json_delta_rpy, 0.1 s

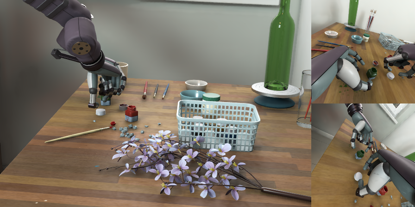R 621 -280 25, 5 5 -100, 61 79 7, 18, tips 14 18 122, 15 65 122, 7 36 70, -9 35 61, -23 34 55. L 653 -161 33, -7 -77 -63, -100 9 0, 35, tips 15 -6 139, 15 -78 141, 6 -35 80, -9 -32 70, -22 -32 63. Camera 450 -1665 473, 22 93 -30, 97 -22 4

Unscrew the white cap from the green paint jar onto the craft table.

{"right": {"position": {"x": -0.1, "y": -0.7, "z": 12.7}, "grip": 0.15, "middle": {"middle_x": 0.0, "middle_y": 1.0, "middle_z": -0.3}, "ring": {"ring_x": 0.1, "ring_y": -0.8, "ring_z": 4.5}, "little": {"little_x": -0.2, "little_y": -0.8, "little_z": 4.2}}, "left": {"position": {"x": -1.4, "y": 7.8, "z": 13.7}}}
